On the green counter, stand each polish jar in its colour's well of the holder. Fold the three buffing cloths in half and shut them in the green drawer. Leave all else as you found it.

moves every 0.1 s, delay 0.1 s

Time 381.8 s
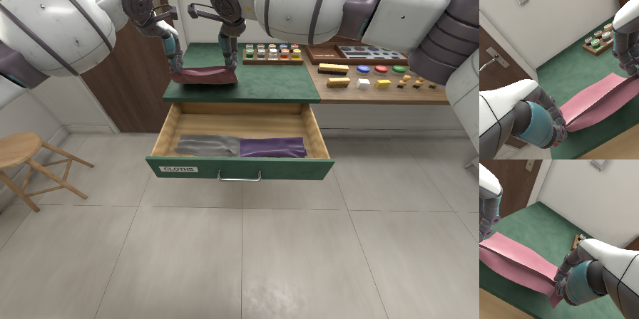C552 R493572415500600501502499600000t523565649i530582653m505577652e589520324 L444572416500600500498500400000t524445653i531426653m504437654e373546302

R503484467 L503485468
R502486467 L502486466e485494487
R502488466 L502488466e484492486
R502490465 L501490465
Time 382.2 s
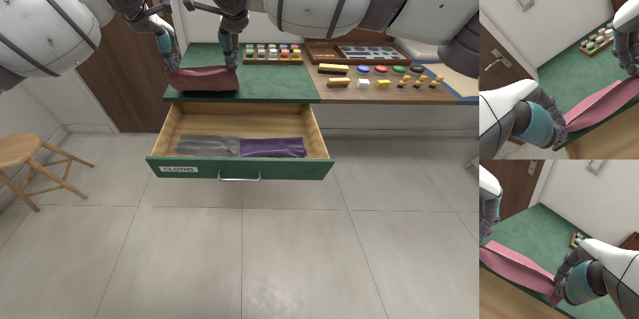C552 R494566402500600501502499600000t523565649i530582653m505577653e597516321 L445567403500600500498500400000t524445653i531426653m504437654e367544297

R501491464 L502492465
R501494464 L501494464
R501497464 L500497464
R501500464 L500500464
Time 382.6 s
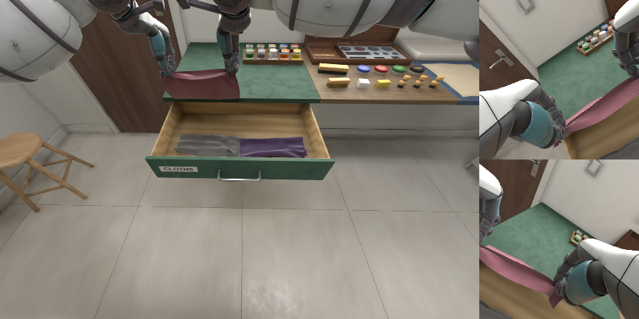C552 R495563388500600501502499600000t523565649i530582653m505577653e603513318 L445564389500600500498500400000t524445653i531426653m504437654e361543291

R500502464 L500502464e485497482
R500505465 L500504464e486496482
R500507465 L500506465
R499509467 L500508467
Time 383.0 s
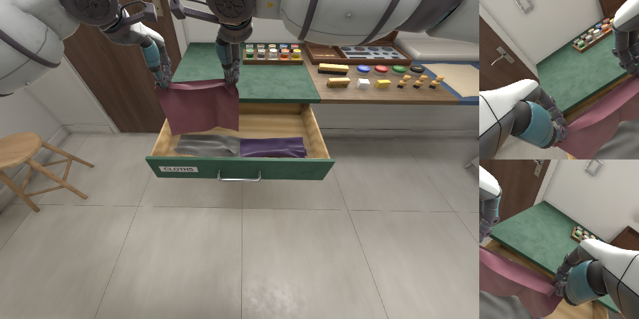C552 R495564373500600501502499600000t523565649i530582653m505577653e607513316 L446565375500600500498500400000t524445653i531426653m504437654e355542284

R499509470 L500509470499500501500
R499509474 L499509473
R499509477499499500500 L499509477
R500509481e501500499 L499508481
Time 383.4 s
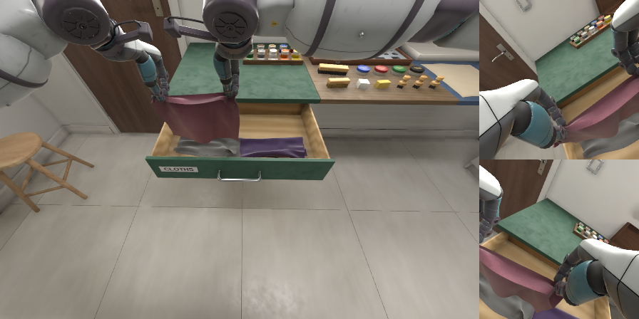C552 R495568362499600501502499600000t523565649i530582653m505577653e610514315 L445568363500600500498500400000t524445653i531426653m504437654e350543277

R500508484 L500507484e493499490
R500506488 L500506488
R499502491 L500503491
R500503494499500499500
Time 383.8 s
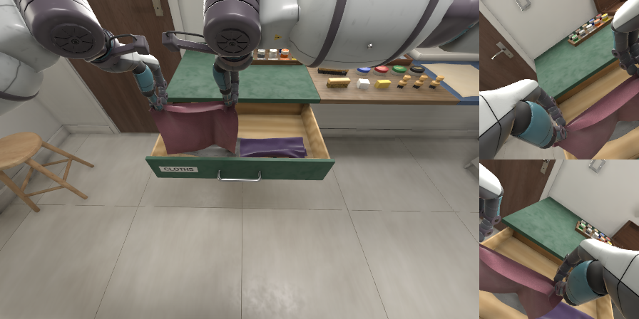C552 R495570356499600500501500600000t523565649i530582653m505577653e611514315 L445571357500600500498500400000t524445653i531426653m504437654e348543273

hold
L500500500
hold
hold
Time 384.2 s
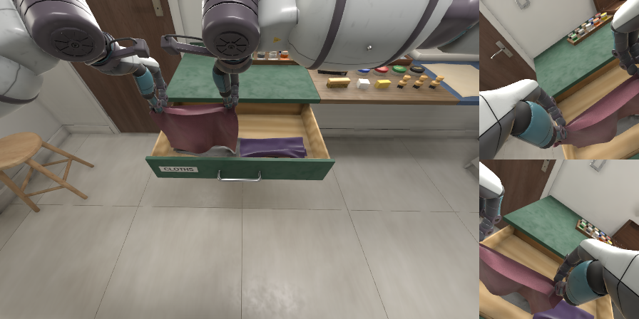C552 R495571355500600499501501600000t523565649i530582653m505577653e610514315 L445572356500600499498499400000t524445653i531426653m504437654e347543272

hold
hold
hold
hold
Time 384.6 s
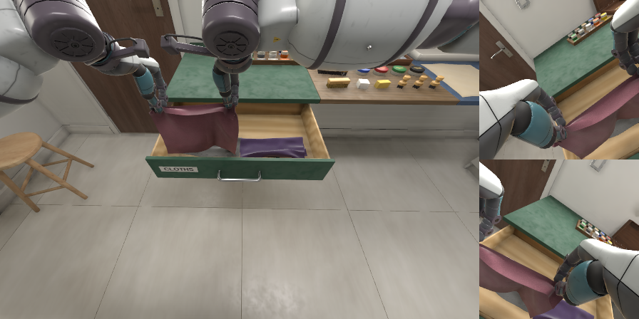C552 R495571355500600499501501600000t523565649i530582653m505577653e610514315 L445572356500600499498499400000t524445653i531426653m504437654e347543272

hold
hold
hold
hold
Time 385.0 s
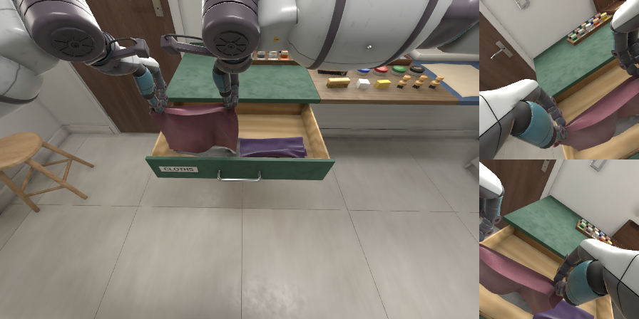C552 R495571355500600499501501600000t523565649i530582653m505577653e610514315 L445571356500600499498499400000t524445653i531426653m504437654e347543272

hold
hold
hold
hold
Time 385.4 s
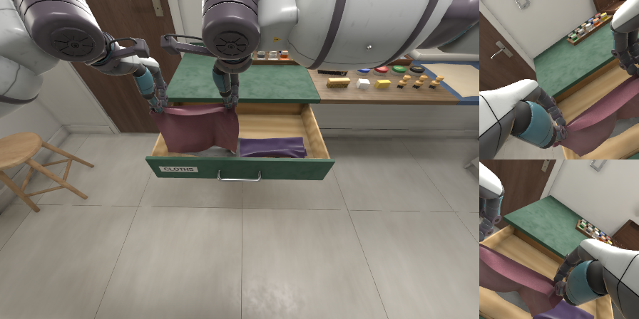C552 R495571355500600499501501600000t523565649i530582653m505577653e610514315 L445571356500600499498499400000t524445653i531426653m504437654e347543272

hold
hold
hold
hold
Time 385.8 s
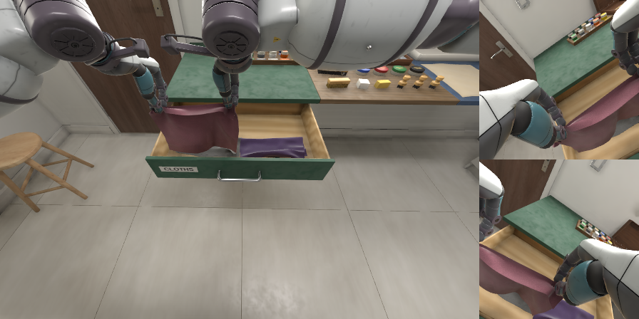C552 R495571355500600499501501600000t523565649i530582653m505577653e610514315 L445571356500600499498499400000t524445653i531426653m504437654e347543272

hold
hold
hold
hold
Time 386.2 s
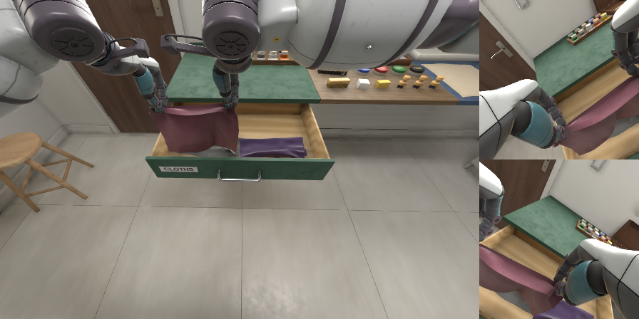C552 R495571355500600499501501600000t523565649i530582653m505577653e610514315 L445571356500600499498499400000t524445653i531426653m504437654e347543272

hold
hold
hold
hold
hold
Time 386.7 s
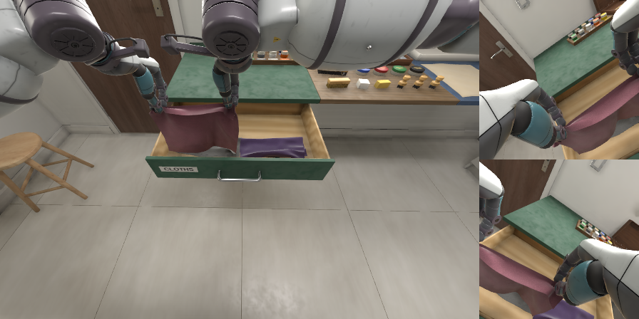C552 R495571355500600499501501600000t523565649i530582653m505577653e610514315 L445571356500600499498499400000t524445653i531426653m504437654e347543272

hold
hold
R500502501 L500503501
R500505501 L500506501
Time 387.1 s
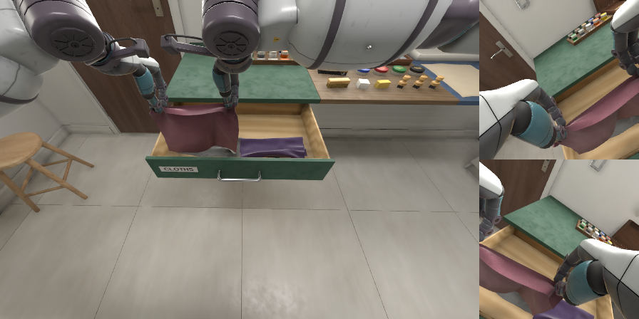C552 R495571355500600499501501600000t523565649i530582653m505577653e610514315 L445572356500600499498499400000t524445653i531426653m504437654e347543272

R500509501 L500510501
R500512502 L499512501
R500515502 L499515502
R500517503 L500518503
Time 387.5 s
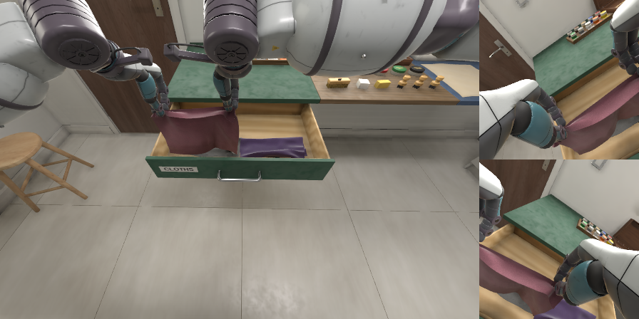C552 R495574355500600499501501600000t523565649i530582653m505577653e610516315 L445575356500600499498499400000t524445653i531426653m504437654e347545272

R500519505 L500520505
R501521508 L500521507
R501522511 L500522511e501506501
R501520514 L501520514
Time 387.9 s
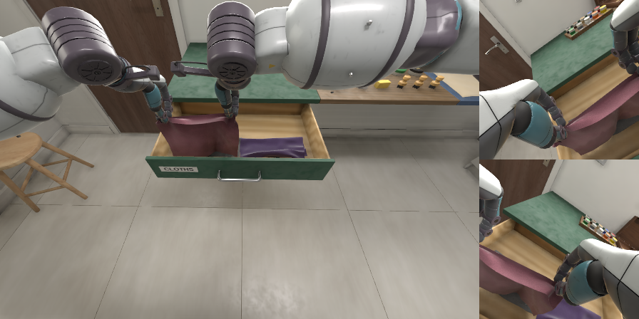C552 R495582358500600499501501600000t523565649i530582653m505577653e610520316 L445584359500600499498499400000t524445653i531426653m504437654e347548272

R500518516 L501518516
R501517517 L501517517501500499500
R501517518 L500517518
R501516519 L500516519
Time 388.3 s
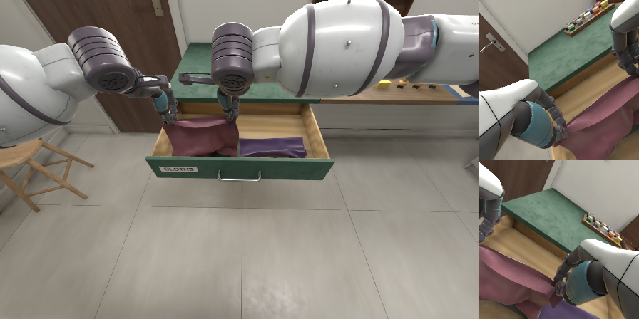C552 R495590364500600499501501600000t523565649i530582653m505577653e609524317 L446591365500600499498499400000t524445653i531426653m504437654e349550274

R500516519 L501515519
R501516519 L501516519
R501516518 L500516518
R501516518 L500516518e507505508
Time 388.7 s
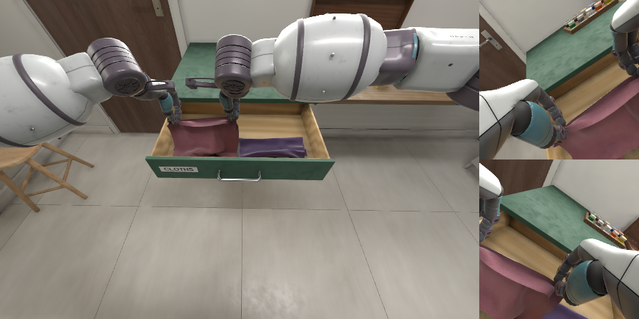C552 R495596372500600499501501600000t523565649i530582653m505577653e608528318 L446597373500600499498499400000t524445653i531426653m504437654e352554277

R500516518 L500516518e508505509
R500516518 L500516519e508505509
R501515518 L501516519
R501515518 L501515518
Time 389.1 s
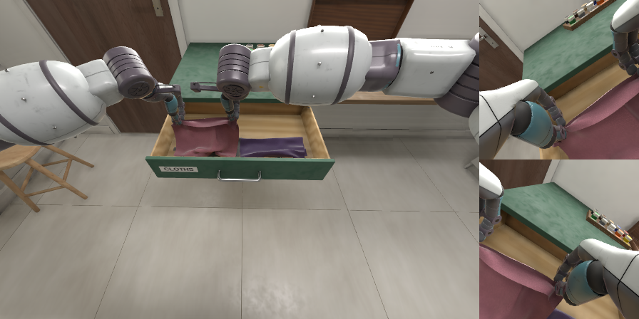C552 R495602379500600499501501600000t523565649i530582653m505577653e606532319 L446604380500600499498499400000t524445653i531426653m504437654e355556280

R501514517 L501514516
R500513515 L500512514
R501510513 L500511512
R500509510 L500509510
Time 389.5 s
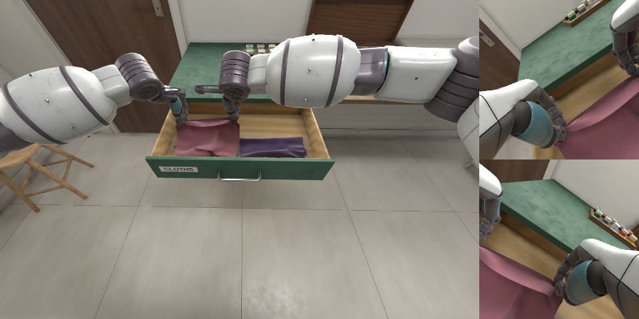C552 R496608386500600499501501600000t523565649i530582653m505577653e604535319 L446609387500600499498499400000t524445653i531426653m504437654e358559283

R500506507 L500507508
R500505505 L500504506
hold
L500500501
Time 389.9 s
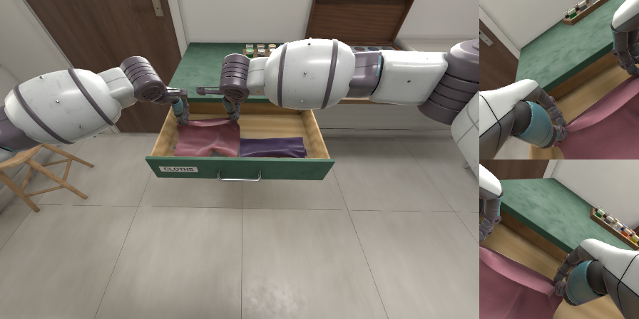C552 R496610388500600499501501600000t523565649i530582653m505577653e603537320 L446612390500600499498499400000t524445653i531426653m504437654e360561285

R500500500
L500500500
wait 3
R500498502 L500498501
R500496503 L500496503
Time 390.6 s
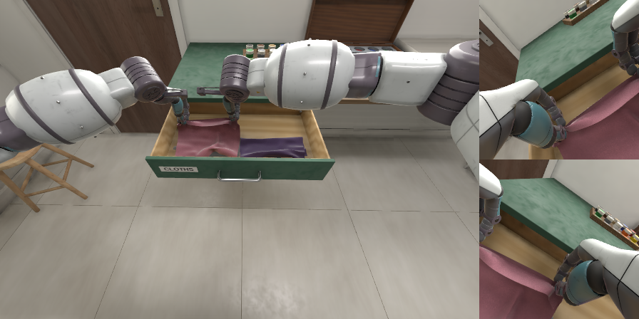C552 R496611389500600499501501600000t523565649i530582653m505577653e603537320 L446612390500600500498500400000t524445653i531426653m504437654e360561285

R500493505 L500493505
R500491506 L500492507
R500490507 L500490507
R500490507 L500491507
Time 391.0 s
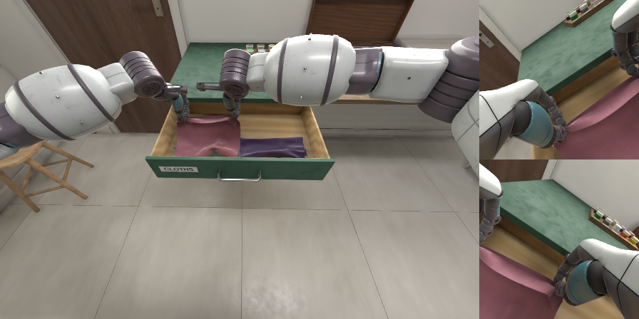C552 R496608391500600499501501600000t523565649i530582653m505577653e602536320 L446609392500600500498500400000t524445653i531426653m504437654e360560286

R500491508 L500491507
R500491507 L500492507e502493505
R500492506 L500492506e502493505
R500494504 L499494504
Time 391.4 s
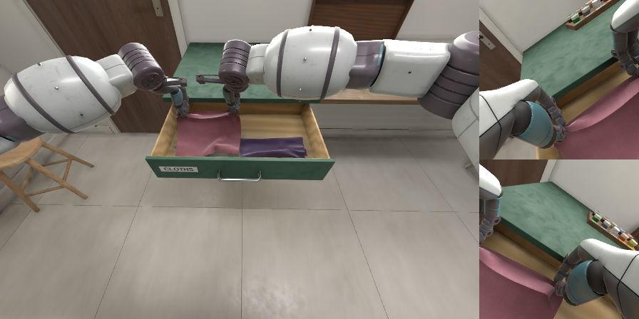C552 R496604393500600499501501600000t523565649i530582653m505577653e601534320 L446605395500600500498500400000t524445653i531426653m504437654e361559288

L500497502
R500499501
hold
hold
hold
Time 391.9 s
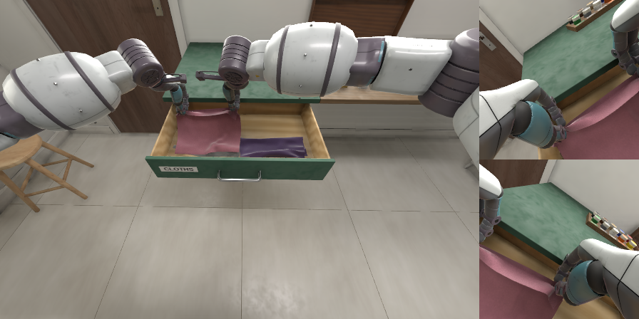C552 R496603394500600499501501600000t523565649i530582653m505577653e601533321 L446604395500600500498500400000t524445653i531426653m504437654e362557288

hold
R500502500 L500502500
R500505499 L500504500
R501507499 L500507499
R501509499 L500509498
R500510498e500502500 L500511497
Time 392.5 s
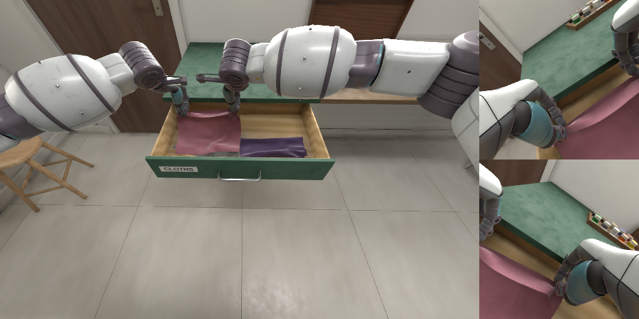C552 R496605394500600499501501600000t523565649i530582653m505577653e601534321 L446606395500600500498500400000t524445653i531426653m504437654e362558288

R500512495e502503499 L500512496
R500512492e502504499 L500512493
R500512490 L500511490
R500509487 L500509487499500500500
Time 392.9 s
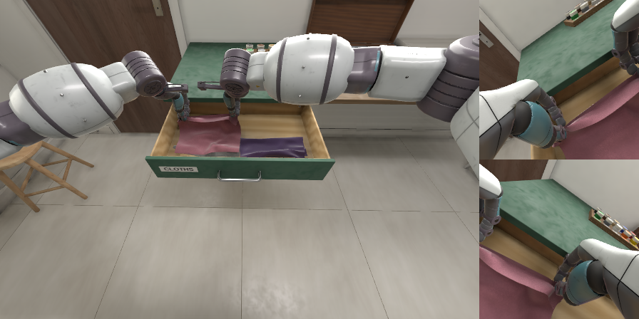C552 R496609392500600499501501600000t523565649i530582653m505577653e601536320 L446611393500600500498500400000t524445653i531426653m504437654e361560287

R500507485499500500500 L500507485
R500506485497500500500 L499505484497500500500
R500506486495500500500 L500504484495500500500
R500506487494500500500 L500504485493500500500
